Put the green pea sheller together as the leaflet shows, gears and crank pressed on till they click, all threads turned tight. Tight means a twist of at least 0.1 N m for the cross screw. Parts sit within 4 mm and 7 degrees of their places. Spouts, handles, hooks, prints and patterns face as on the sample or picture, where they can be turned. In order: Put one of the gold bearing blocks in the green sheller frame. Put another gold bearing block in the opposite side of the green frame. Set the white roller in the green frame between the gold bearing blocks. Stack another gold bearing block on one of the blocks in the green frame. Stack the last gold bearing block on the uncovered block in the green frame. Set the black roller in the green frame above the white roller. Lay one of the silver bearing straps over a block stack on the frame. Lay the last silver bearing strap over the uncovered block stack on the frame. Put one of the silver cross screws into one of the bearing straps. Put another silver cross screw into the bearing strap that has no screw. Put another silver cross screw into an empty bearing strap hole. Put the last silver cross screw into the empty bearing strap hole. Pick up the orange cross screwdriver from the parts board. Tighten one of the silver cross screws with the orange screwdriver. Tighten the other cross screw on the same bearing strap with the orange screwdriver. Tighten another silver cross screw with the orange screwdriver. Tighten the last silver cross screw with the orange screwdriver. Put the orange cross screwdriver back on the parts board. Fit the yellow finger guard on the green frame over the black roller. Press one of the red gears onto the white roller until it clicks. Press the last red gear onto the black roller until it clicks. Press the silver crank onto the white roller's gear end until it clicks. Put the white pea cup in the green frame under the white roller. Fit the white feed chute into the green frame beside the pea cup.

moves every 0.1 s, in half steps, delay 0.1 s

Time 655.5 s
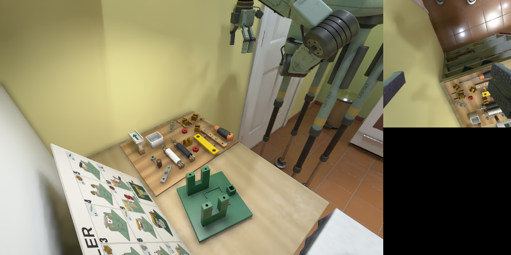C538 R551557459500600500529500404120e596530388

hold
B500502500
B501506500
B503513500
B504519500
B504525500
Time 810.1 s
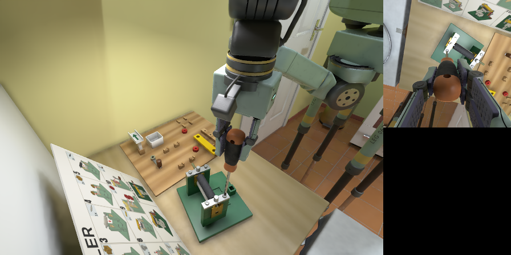C538 R519561311500600500404500527031e547539388

R500500500500386500500
R500500500500388500500
R500500500500386500500e499500497
R498500499501384498500
R498498499500384500500e501498498
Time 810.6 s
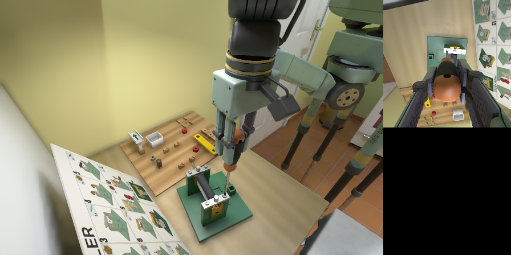C538 R519561311500600500424500435031e547541387

R500500500500388500500
R500500500500386500500e502496501
R501500498500386500500
R500500500500396500500e500498500
R500504500500436500500
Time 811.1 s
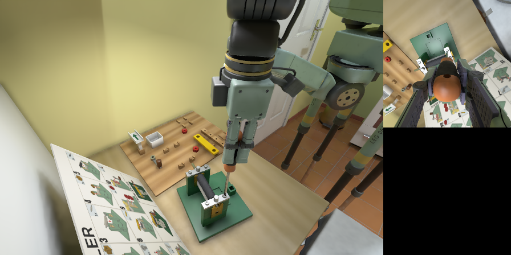C538 R519561311500600500521500402031e547540387

R500506500500486500500
R500506500500544500500
R500504500500590500500
R500506500501610498500
R500506500501614498500
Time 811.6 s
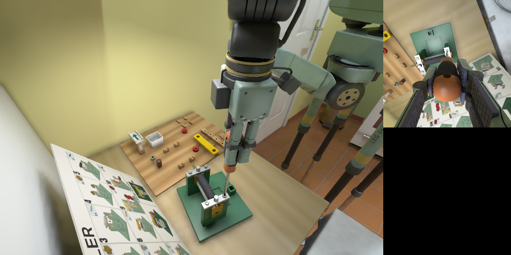C538 R519562311500600500495500400031e547539388

R500506500500616500500
R500506500500616500500
R500506500501614498500
R500506500501618498500
R502506501500616500500
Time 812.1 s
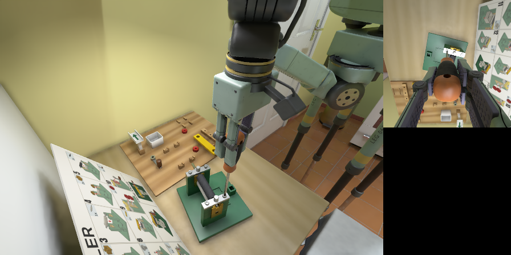C538 R519562311500600500405500468031e550534389

R502506501500616500500
R500506500501614498500
R498506499501614498500
R501506498501616498500e504498498
R501506498501618498500
